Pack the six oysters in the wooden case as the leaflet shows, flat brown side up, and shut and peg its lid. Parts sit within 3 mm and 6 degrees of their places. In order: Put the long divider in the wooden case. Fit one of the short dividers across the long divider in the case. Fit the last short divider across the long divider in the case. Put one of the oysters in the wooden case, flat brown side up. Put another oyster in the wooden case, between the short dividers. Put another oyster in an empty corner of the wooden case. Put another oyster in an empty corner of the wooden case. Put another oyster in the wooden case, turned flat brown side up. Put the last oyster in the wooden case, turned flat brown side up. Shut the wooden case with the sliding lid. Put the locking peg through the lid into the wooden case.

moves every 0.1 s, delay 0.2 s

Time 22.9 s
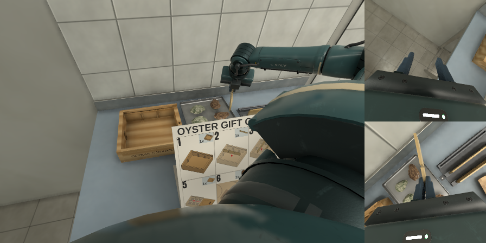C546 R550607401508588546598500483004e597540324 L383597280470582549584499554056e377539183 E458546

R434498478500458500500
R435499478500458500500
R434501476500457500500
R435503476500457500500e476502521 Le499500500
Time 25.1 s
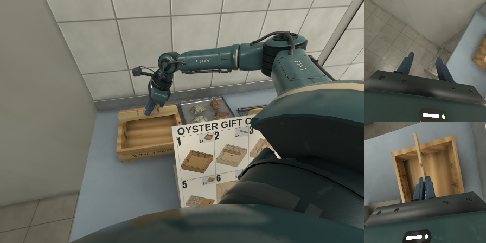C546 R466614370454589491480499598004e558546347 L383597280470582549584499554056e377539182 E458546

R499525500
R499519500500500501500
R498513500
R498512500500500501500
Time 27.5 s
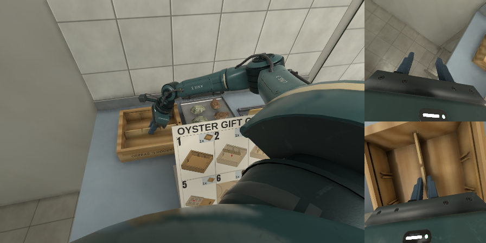C546 R465638370453588492480499598020e553557347 L383597280470582549584499554056e377539182 E458546

R500492500
R500481500
R500465500
R506456501500504500500
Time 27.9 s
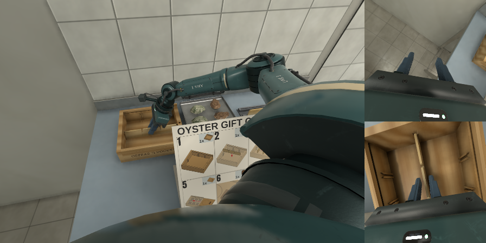C546 R465636370453588492480499598020e554555347 L383597280470582549584499554056e377539182 E458546

R521458505500515500500
R537467508500526500500
R549476511500535500500
R554484512499539500500
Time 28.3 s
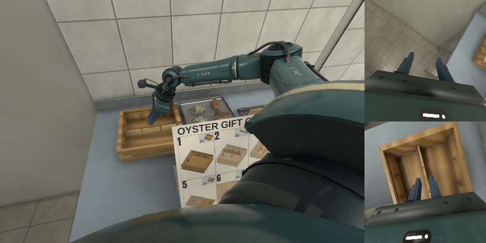C546 R471619371452588499495498600020e567547344 L383597280470582549584499554056e377539182 E458546

R557488513499541500500
R559489513500542500508
R559491512500541500500
R561493511500542500500
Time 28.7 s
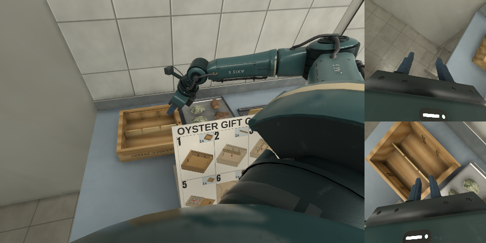C546 R494612376459588524548499588020e585542334 L383597280470582549584499554056e377539182 E458546

R561495511500541500500
R561496511500541500500
R561498510500541500500
R561499509500542500500
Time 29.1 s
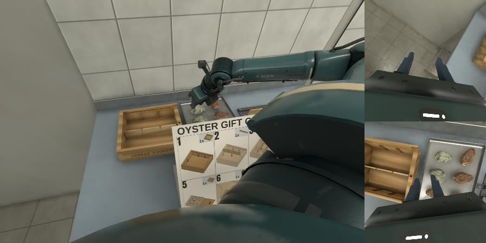C546 R519609381479588543589499546028e597540324 L383597280470582549584499554056e377539182 E458546

R561501508500541500500e512500487
R561503507500541500500e509501489
R562505506500542500500e506500492
R561506506500541500500e504499496
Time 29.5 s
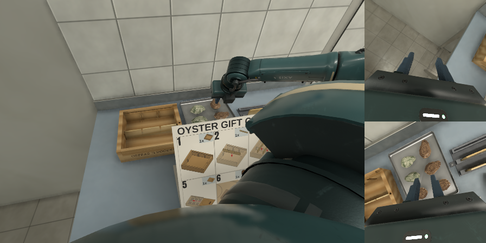C546 R545608385507588547599499487028e602538318 L383596280470582549584499554056e377539182 E458546

R562508505500541500500e502500499
R559509505500541500500e500501501
R559511504500541500500
R555512503500539500500
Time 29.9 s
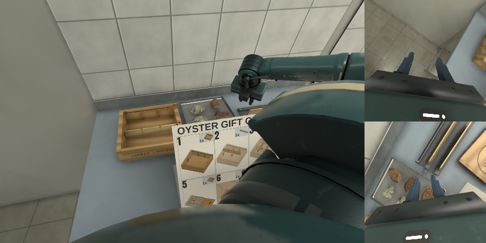C546 R571612387532588535574500433028e603539316 L383597280470582549584499554056e377539182 E458546

R546511502500532500500
R534509502500524500500
R521506501500515500500
R511503500500508499500
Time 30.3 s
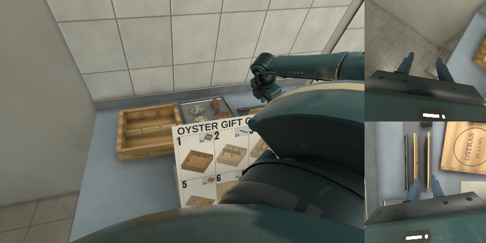C546 R593616388545588514531500405028e601539319 L383597280470582549584499554056e377539182 E458546

R505501500
R501500500500501500500
R500500501
hold
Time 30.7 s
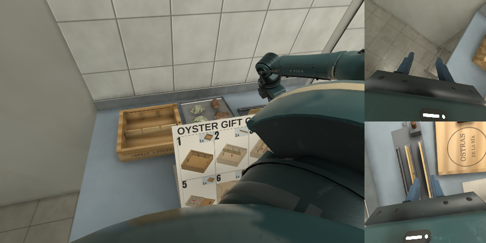C546 R597618389546588509520500402028e600539320 L383597280470582549584499554056e377539182 E458546

hold
hold
R503511501
R506524502
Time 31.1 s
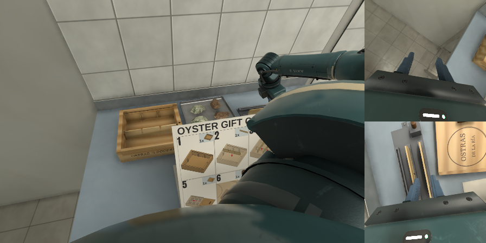C546 R597618389546588509520500402028e600539320 L383597280470582549584499554056e377539182 E458546

R508532503
R507533503
R505530501
R503525500
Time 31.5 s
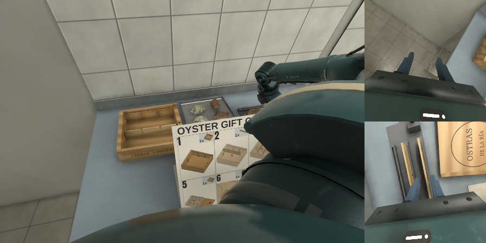C546 R600630390546588509520499402028e596541325 L383597280470582549584499554056e377539182 E458546

R501518500
R500509501500500500472
R500503500
hold
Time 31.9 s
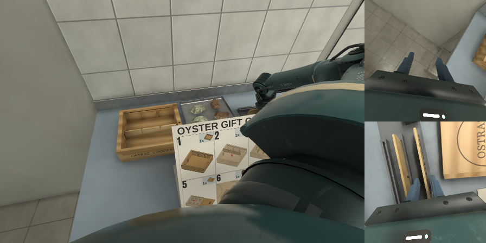C546 R600638390546588509520499402027e593543328 L383597280470582549584499554056e377539182 E458546

R500500500
hold
R500500501
R500498501
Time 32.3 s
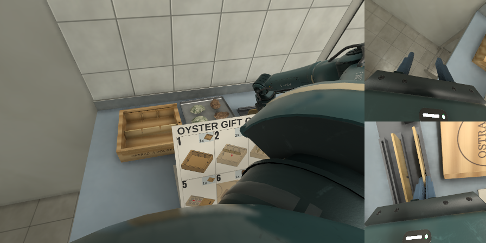C546 R601638390546588509520499402004e593543328 L383597280470582549584499554056e377539182 E458546

R500486501
R499472500
R496459500
R490453498500498500500
R471459495499489500500
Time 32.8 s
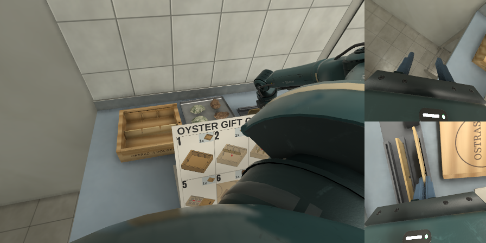C546 R600630390546588509520500402004e597540324 L383597280470582549584499554056e377539182 E458546

R451468492499480500500e510499488 Le499500500
R439477490500476500500
R435481489500476500500
R434484489500476500500
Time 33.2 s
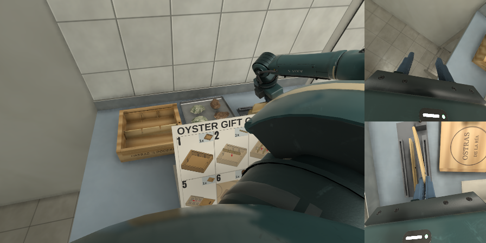C546 R586613388543588518539500408004e601539319 L383596280470582549584499554056e377539182 E458546

R432486489499475500500
R434489489499476500500
R434492489500476501500
R432494489500475501500e479502522
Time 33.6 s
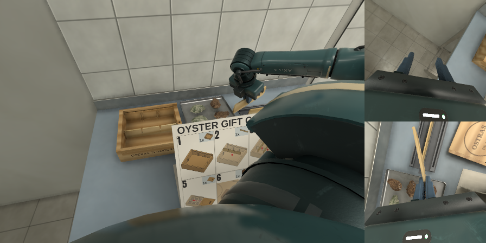C546 R558606383535588532569499427004e597539324 L383596280470582549584499554056e377539182 E458546

R433496488500476500500e474501525
R432498488500476500500e470501527
R433502488500476500500e467502526
R432503488500475501500
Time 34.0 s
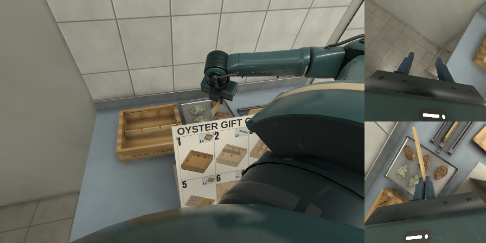C546 R529605378521588542590500455004e586542334 L383597280470582549584499554056e377539183 E458546

R432505487500475501500
R432508487500475500500
R435510488500477500500
R445510489500480501500
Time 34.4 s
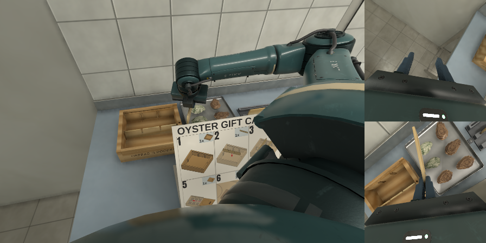C546 R501606372505588547600500490004e569543344 L383597280470582549584499554056e377539183 E458546

R458509491500485501500e472504508
R474506494500490501500e482499505
R485504497500494500500e489499503
R493502499
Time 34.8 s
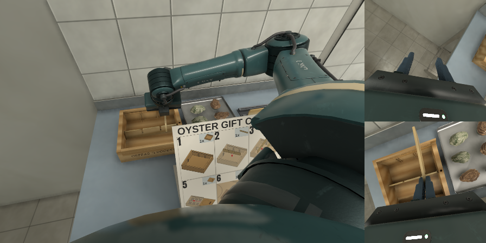C546 R480611368492588546599500516004e557545348 L383597280470582549584499554056e377539183 E458546

hold
R500500500
hold
hold
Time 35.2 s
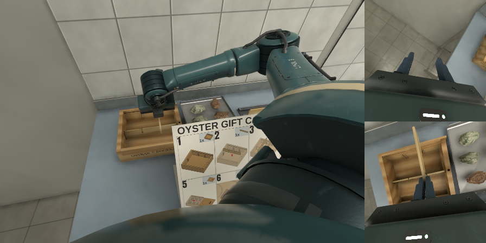C546 R477610368491588546598500520004e555544348 L383596280470582549584499554056e377539182 E458546

R500508500502499501500
R500516500504499501500
R500524501504500501500
R499527501504500501500
R500524499
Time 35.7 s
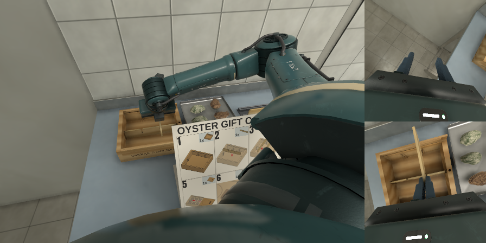C546 R477616368490586550598500521004e554547348 L383596280470582549584499554056e377539182 E458546

R501517497
R501508499497500500500
R501504500494500499500
R500505500495500499500
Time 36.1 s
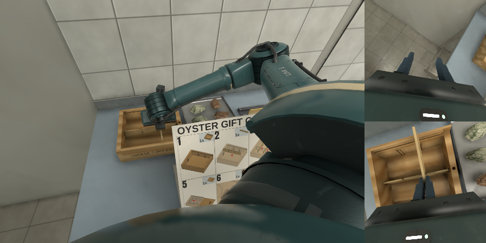C546 R477624367489586550598500521004e553551348 L383596280470582549584499554056e377539182 E458546

R500510500497500500500
R500515499
R500517500
R500518500
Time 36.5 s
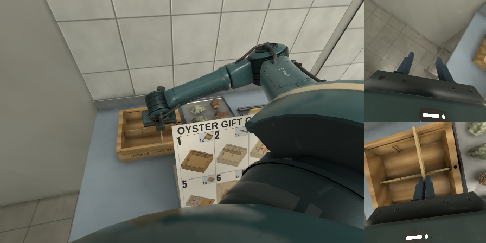C546 R477628367490588546598501521004e553552348 L383596280470582549584499554056e377539182 E458546

R500517500
R500515500e493503500
R500513500e494502500
R500509500
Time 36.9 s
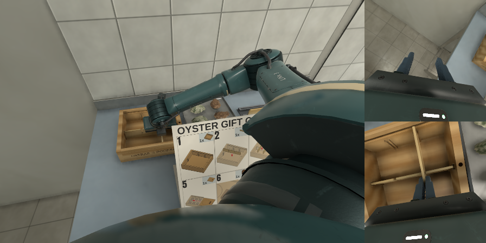C546 R477635367490588545598501520004e551555347 L383597280470582549584499554056e377539182 E458546

R500505499
R500502500
hold
hold
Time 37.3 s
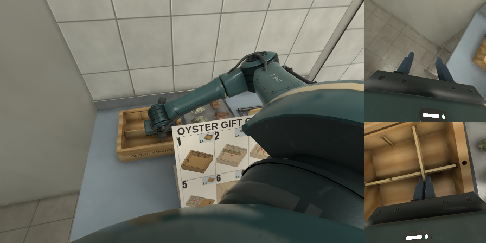C546 R477638367490588546598501520004e550556347 L383597280470582549584499554056e377539183 E458546

R500501500499500499516
hold
R500501500500500500500
hold
R500499500
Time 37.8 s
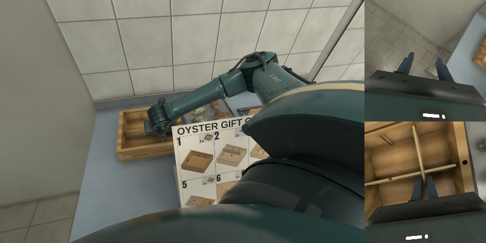C546 R477639367490589545598500521020e549556347 L383597280470582549584499554056e377539182 E458546

R500493500
R500483500
R500468500
R503456501500501500500
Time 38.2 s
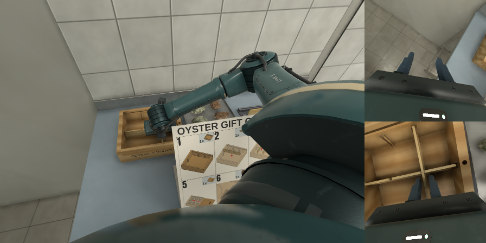C546 R477637367490588546598501520020e550555347 L383597280470582549584499554056e377539182 E458546

R520457506499508500500
R538464512499515500500
R555472517500521500500
R563480519500524499500e541485487
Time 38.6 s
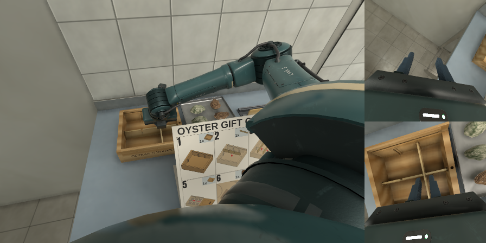C546 R482620369493589546599501513020e560548347 L383597280470582549584499554056e377539183 E458546

R567485521500526499500
R566488520500525500508
R567491520500525500500
R567493520500526499500
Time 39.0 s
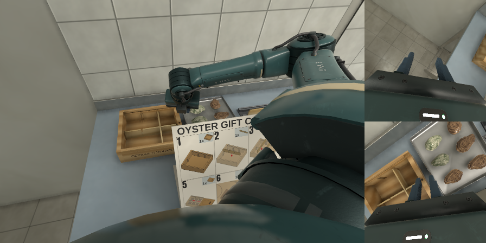C546 R508611377509589545598501479022e577543340 L383597280470582549584499554056e377539182 E458546

R566496519500526499500
R565499518500525499500
R565501518500525500500
R566503519500526500500
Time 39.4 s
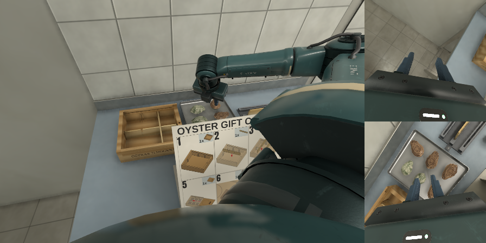C546 R536609385525589539583500445028e589541331 L383597280470582549584499554056e377539182 E458546

R566506519500526500500
R564509518500525499500
R565512518500525499500
R562513517500524499500
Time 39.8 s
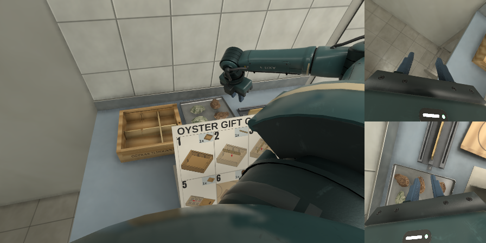C546 R564611393538589526557500418028e594540327 L383597280470582549584499554056e377539182 E458546

R552512514500520500500
R540511511500516500500
R525508507501510500500
R514504504501505499500
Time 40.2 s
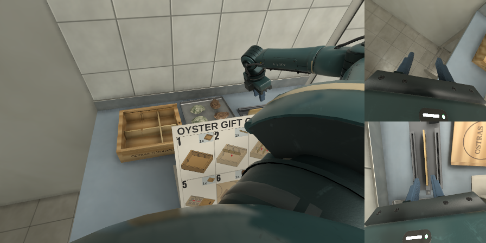C546 R588616400544589512528499404028e592542329 L383597280470582549584499554056e377539182 E458546

R506502502500502499500
R502501501500501500500
hold
hold
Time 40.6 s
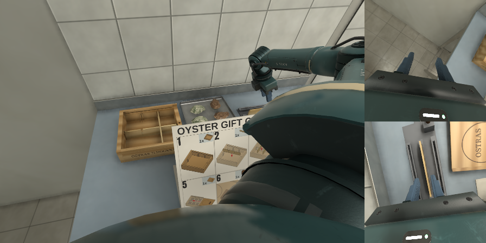C546 R594618401546589509520499402028e591542330 L383597280470582549584499554056e377539183 E458546

hold
R504511501
R507524501
R508532501
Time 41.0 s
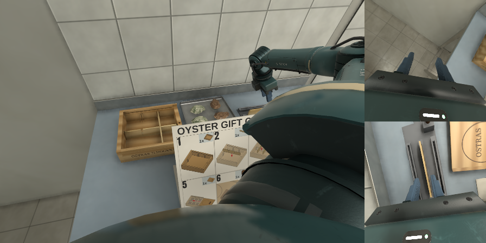C546 R594618402545589509520500402028e591542330 L383597280470582549584499554056e377539183 E458546

R507534501e488507510
R506531501
R503526502501500500500
R502518500
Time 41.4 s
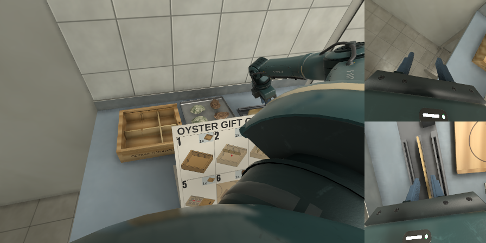C546 R598632402545589509520499402028e586546334 L383597280470582549584499554056e377539182 E458546

R500510500500500500472
hold
hold
R500500500
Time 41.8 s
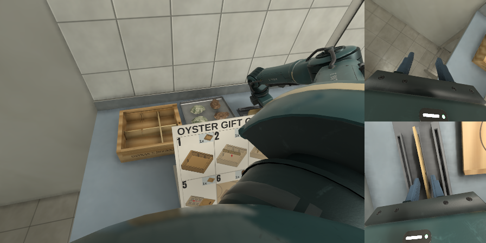C546 R598639402546589509520500402019e583548335 L383597280470582549584499554056e377539183 E458546

hold
hold
R500498500
R500485500
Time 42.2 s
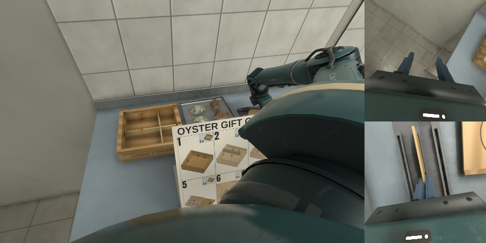C546 R598639402546589509520500402004e583548335 L383597280470582549584499554056e377539183 E458546

R499471500
R496458499
R489453497500497500500
R469460492500490500500
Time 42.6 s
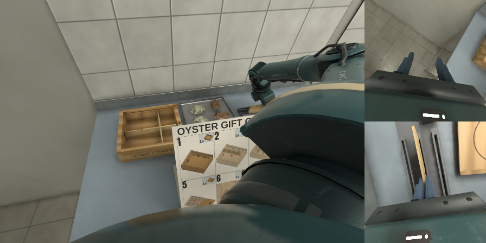C546 R597628402545589509520500402004e588544332 L383597280470582549584499554056e377539183 E458546

R449471487500483500500
R437479484500479499500
R433482483499478500500
R433485482499478500500
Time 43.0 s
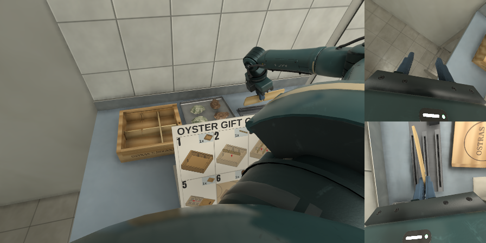C546 R579614397543588519540501409004e594541327 L383597280470582549584499554056e377539183 E458546

R432487482499478500500
R432489482500478500500
R433491483500478500500
R433493483500479500500
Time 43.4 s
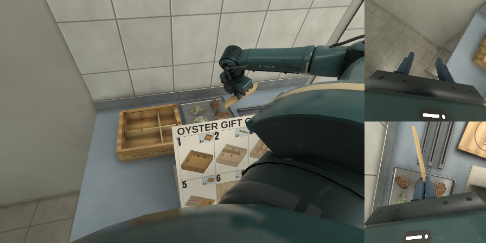C546 R551608390535588532567500426004e591541330 L383597280470582549584499554056e377539183 E458546

R433495483499479500500e474500521
R432497482499478501500e469498522
R432498482500478501500
R432500481500478500500
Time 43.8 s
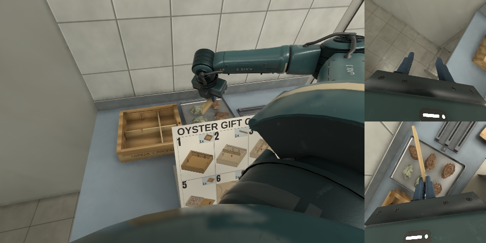C546 R522606382523588541587500451004e580542338 L383597280470582549584499554056e377539183 E458546

R432501481500478500500
R432504482500478500500
R432506482500479500500
R433508481500479500500e451504511
